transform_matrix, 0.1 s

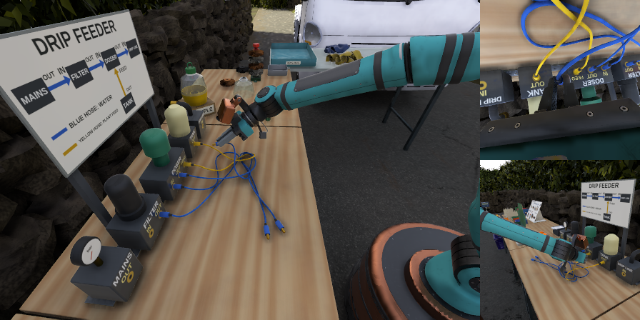R 853 -349 864, 79 20 -58, -24 97 0, 12. Camera 760 291 1308, 3 -77 -64, -100 -1 -4
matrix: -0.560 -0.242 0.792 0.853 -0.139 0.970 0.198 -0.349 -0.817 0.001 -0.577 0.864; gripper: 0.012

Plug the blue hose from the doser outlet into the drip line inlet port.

matrix: -0.571 -0.157 0.806 0.859 -0.089 0.988 0.129 -0.416 -0.816 0.002 -0.578 0.863; gripper: 0.000
